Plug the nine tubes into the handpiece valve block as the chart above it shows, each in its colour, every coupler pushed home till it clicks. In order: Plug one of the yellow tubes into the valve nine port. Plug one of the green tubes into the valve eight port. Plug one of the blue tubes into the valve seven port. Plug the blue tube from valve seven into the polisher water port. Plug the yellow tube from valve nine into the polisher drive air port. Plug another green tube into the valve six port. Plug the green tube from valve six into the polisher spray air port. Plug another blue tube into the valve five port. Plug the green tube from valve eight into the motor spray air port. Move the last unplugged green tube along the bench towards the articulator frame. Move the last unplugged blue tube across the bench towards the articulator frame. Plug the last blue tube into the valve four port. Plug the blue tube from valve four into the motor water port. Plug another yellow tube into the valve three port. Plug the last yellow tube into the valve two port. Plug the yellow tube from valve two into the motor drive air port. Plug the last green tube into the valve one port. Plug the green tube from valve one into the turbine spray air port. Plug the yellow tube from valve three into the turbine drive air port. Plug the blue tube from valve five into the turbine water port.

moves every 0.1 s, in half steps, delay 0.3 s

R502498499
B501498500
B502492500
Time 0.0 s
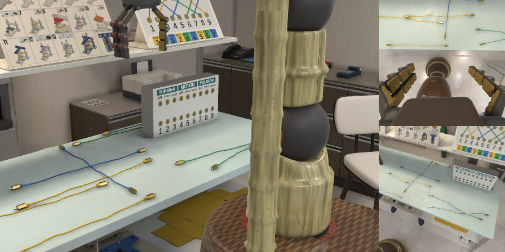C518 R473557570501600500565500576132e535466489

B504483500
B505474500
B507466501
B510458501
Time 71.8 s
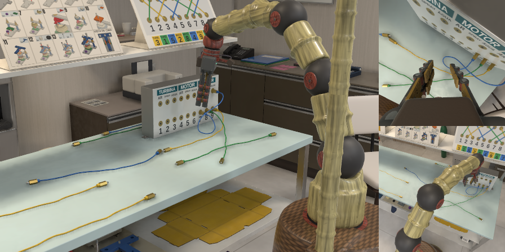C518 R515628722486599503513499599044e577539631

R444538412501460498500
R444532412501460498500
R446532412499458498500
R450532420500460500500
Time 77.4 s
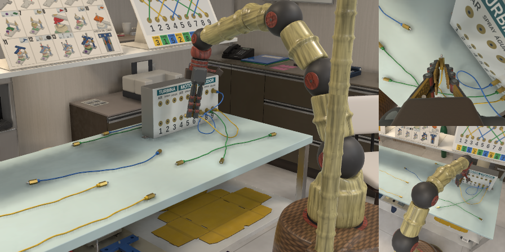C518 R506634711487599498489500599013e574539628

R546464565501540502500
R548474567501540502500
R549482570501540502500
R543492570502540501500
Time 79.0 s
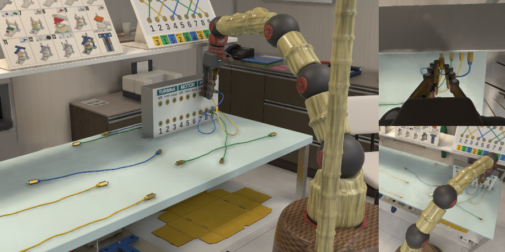C518 R522627752487598512567500574013e576550648

hold
R499496496
R500496494
hold
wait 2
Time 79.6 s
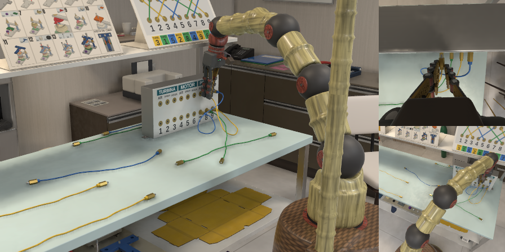C518 R522627752487598512567500574013e576550648

R496496499
R493496502
R493496504
R492496506
R493488504
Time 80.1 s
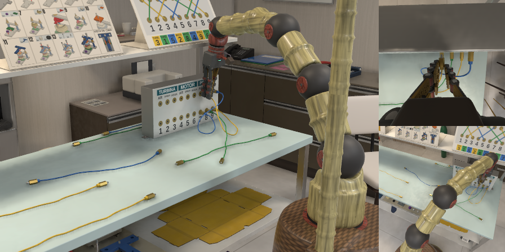C518 R522627752487598512567500574013e576550648

R493482504501502502500
R493482504
R490486507
R490488507
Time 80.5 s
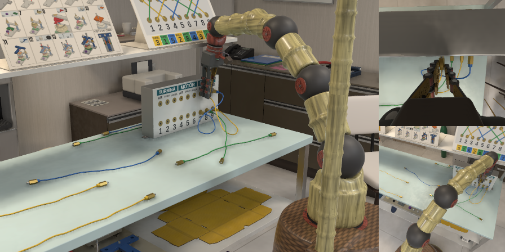C518 R521627753487599511567500574013e575552650

R490490507
R490492507
R492494506
R493494504
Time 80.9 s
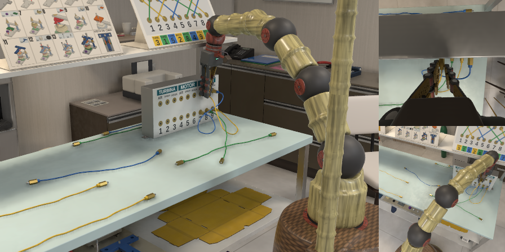C518 R520627754487599510568501573013e574554651

R492496506
R490496506504500501500
R490494507
R487494509
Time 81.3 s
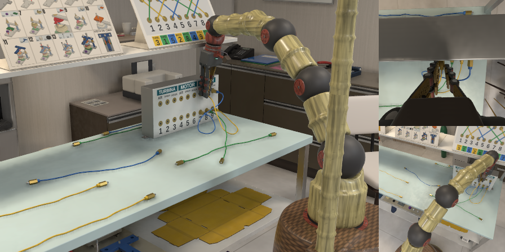C518 R520627754487599511568501574013e574554652

hold
hold
R496494501
R502496494
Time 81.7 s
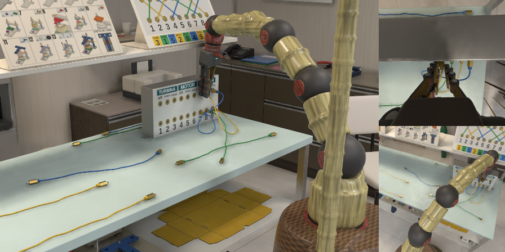C518 R520627754488599510568500574013e573556653

R504494493
hold
R502494494
hold
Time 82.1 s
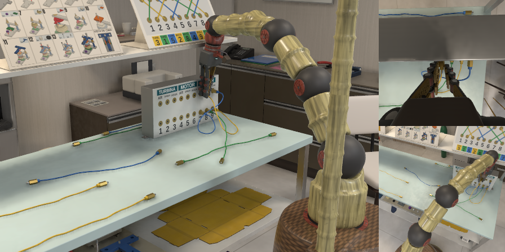C518 R520627754487599512568500574013e573554651

hold
R499494498
R496494501
R493494502
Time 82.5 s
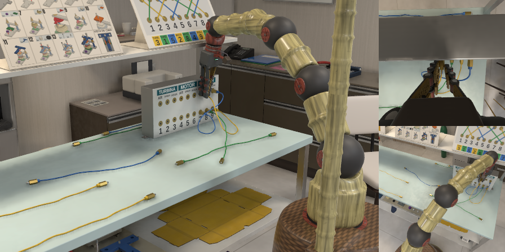C518 R520627754487598512568500574013e574553650

R493494504
R493494504
hold
R496494501
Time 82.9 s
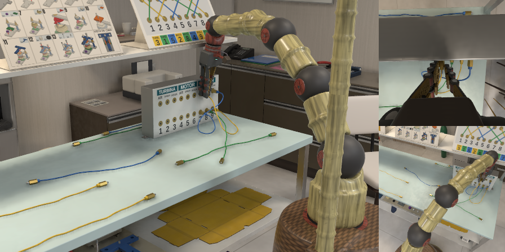C518 R520627754487599512568500574013e574554651

R499494498
R501494498
hold
hold
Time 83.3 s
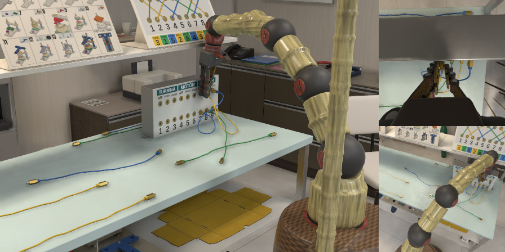C518 R520627754487599512568500574013e574554651

R499494498501500502510
hold
hold
hold
hold
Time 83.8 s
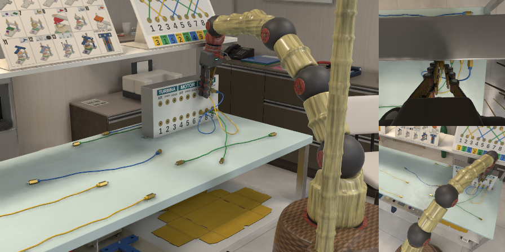C518 R520627754487598512568500574013e574553651

hold
hold
hold
R504496495
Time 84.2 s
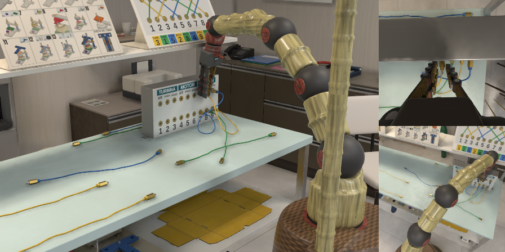C518 R519626754486598512568500574023e574553651

R507494490
R515484483
R524474473
R536464468500504500521
R544462462501510498500
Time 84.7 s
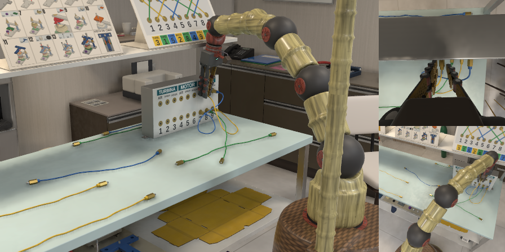C518 R520626754486598512568500574023e575552650

R550466462499520498500
R554480463498528499500
R557494466496534499500
R559502467497538497500
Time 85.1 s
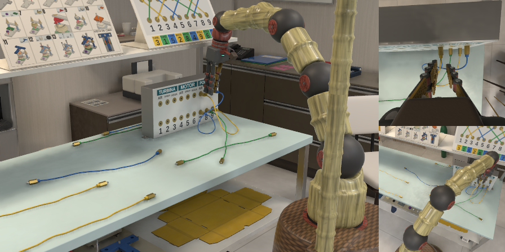C518 R527621748486598513570500571023e579545643

R559506469499538498500
R557512468498538499500
R554518469498538499500
R554524469496540499500
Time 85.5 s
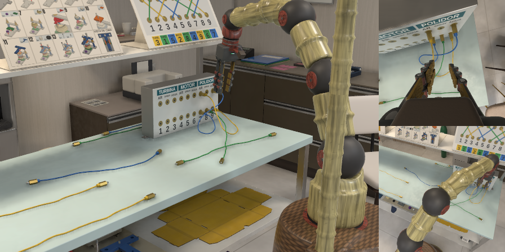C518 R540620741491599515586500550045e586537633

R552528471497540497500
R552528471496538499500
R552530471498538499500
R552530471498540499500
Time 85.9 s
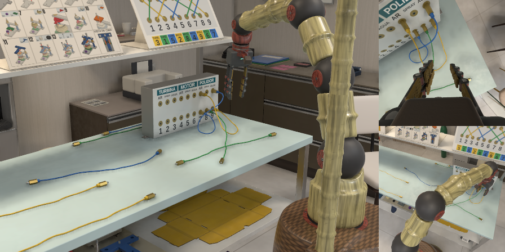C518 R551624735495599515597501525044e590534628

R550530468498540499500
R550532470498538499500
R552534471496538499500
R549534472496538499500
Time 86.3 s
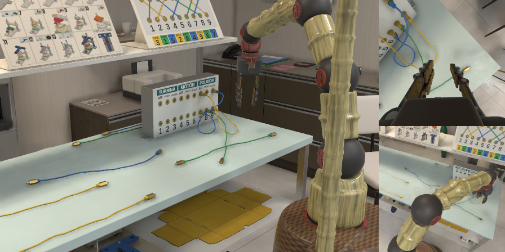C518 R561631729500599514600501497044e594532624

R547534472498538499500
R549534472498540499500
R547536474498540501500
R539536478498538501500
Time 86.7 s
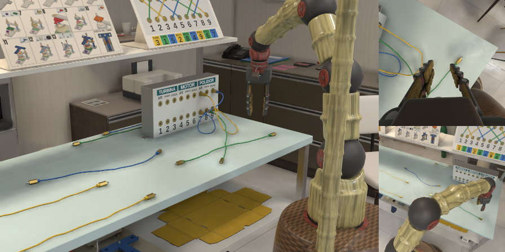C518 R571638725503599512596500473044e596531622

R530536483498536499500
R518530488498534499500
R508524492500528500500
R504516495500518500500
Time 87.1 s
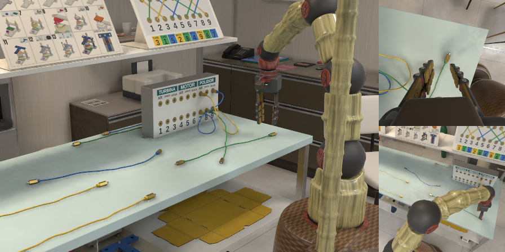C518 R581647719506599509583500444044e598532622

R501508496500510500500
hold
hold
hold
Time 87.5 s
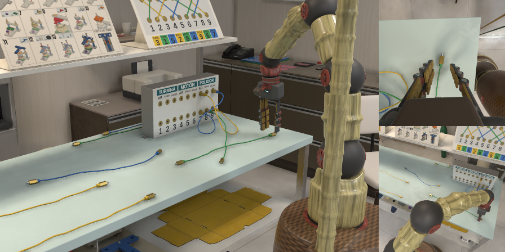C518 R582652719507599508573500431044e598533623

R501500498500508500480
R500504500499516502500
R497510503499522502500
R497514503499524502500
R498516501500518500500
